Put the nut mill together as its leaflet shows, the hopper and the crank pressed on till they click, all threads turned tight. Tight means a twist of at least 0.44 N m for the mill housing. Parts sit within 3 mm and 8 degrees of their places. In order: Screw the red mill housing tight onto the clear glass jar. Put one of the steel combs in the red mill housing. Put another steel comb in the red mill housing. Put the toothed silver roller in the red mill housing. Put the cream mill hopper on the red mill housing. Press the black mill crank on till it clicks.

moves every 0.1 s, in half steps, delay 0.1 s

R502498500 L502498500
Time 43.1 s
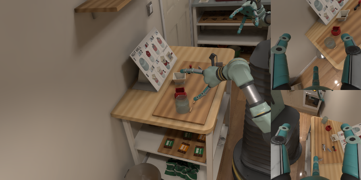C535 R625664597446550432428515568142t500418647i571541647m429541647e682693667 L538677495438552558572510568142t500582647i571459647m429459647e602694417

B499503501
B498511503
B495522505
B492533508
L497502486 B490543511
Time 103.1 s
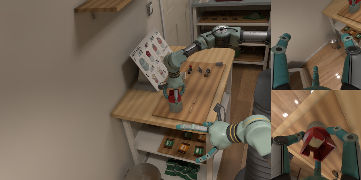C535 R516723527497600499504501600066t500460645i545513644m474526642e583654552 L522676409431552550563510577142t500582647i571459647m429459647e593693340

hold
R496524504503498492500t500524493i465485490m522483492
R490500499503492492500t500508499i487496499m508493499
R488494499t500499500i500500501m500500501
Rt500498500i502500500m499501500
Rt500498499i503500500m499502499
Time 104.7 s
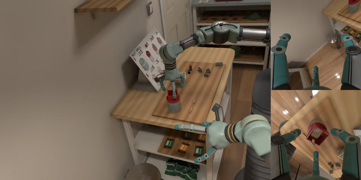C535 R514708527500600500501500600093t500446647i547527647m453528646e582645548 L521677410431552550563509577142t500582647i571459647m429459647e593694340

R504494502
hold
hold
hold
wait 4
R519494517500486500500t500508500i493496500m507495500
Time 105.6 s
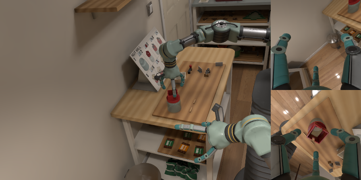C535 R514707527500600500501500600092t500446647i547527647m453528646e582644548 L521677410431552550563509577142t500582647i571459647m429459647e593694340

R536488534500470500500t500511500i489495500m511493500
R560478562500446500500t500511500i489495500
R581472583500426500500t500512500i489494500m510494500
R594472600500412500500t500512500i490494500m510494500
R601474609498404500500t500513500i489494500m510494500
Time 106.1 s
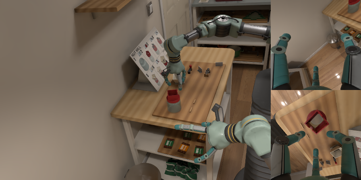C535 R523704536500600501473499596064t500460647i535520647m465520646e587643559 L521677410431552550563509577142t500582647i571459647m429459647e593694340

R603478611498402500500t500512500i489494500m510494500
R605484611500402498500t500506500i495497500m504498500
R605490611500402498500t500504500i495497500m504498500
R605494611500400498500t500503499i497498499
R605500611500400498500t500506498i493496497m507496498
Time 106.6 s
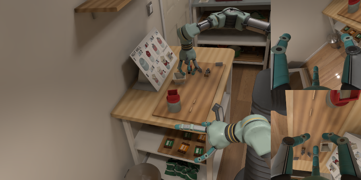C535 R542701556500600500421500562040t500473647i524514647m475514646e605644583 L521677410431552550563509577142t500582647i571459647m429459647e594694340

R605506611500400500500t500501499i498499499m501499499
R605512611500400500500t500499500i501500500m501499500
R605518611500400500500t500497501m499501501
R605524613500400498500i502501501
R605530613500400498500
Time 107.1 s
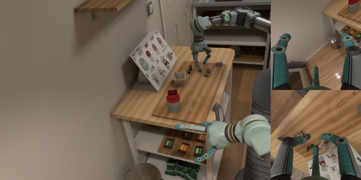C535 R561703577500600500400500501035t500475646i522513646m477513646e626652599 L521677410431552550563509577142t500582647i571459647m429459647e594694340

R605536613500400498500
R605542611500400500500
R603548611500400500500e609564525
R603552611502400500500e605568517
R603558609502402500500e602562510
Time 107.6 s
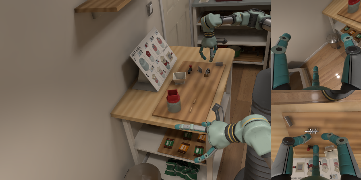C535 R580711598500600499420499440036t500474647i523513646m477513646e648663607 L521677410431552550563509577142t500582647i571459647m429459647e594694340

R600560605502406500500
R588556592502418500500
R573546575500430500500
R556534558502446500500
R541524543502460500500
